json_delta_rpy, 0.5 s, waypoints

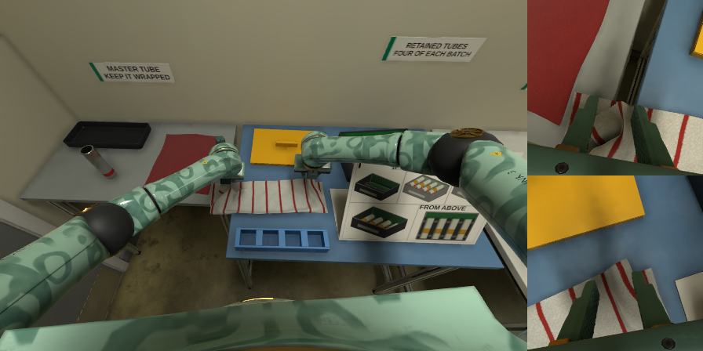R 540 -207 61, 31 -16 -94, -21 -97 9, 36. L 551 87 60, 42 11 -90, -2 -99 -13, 36. Base. Camera 102 -6 679, 58 -5 -81, -8 -100 0

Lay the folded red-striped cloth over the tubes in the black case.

{"right": {"position": {"x": -36.7, "y": 56.5, "z": 63.3}, "rotation": {"roll": 2.9, "pitch": 4.0, "yaw": 3.0}}, "left": {"position": {"x": -14.8, "y": 47.2, "z": 81.5}, "rotation": {"roll": -1.1, "pitch": -1.8, "yaw": -1.4}}}
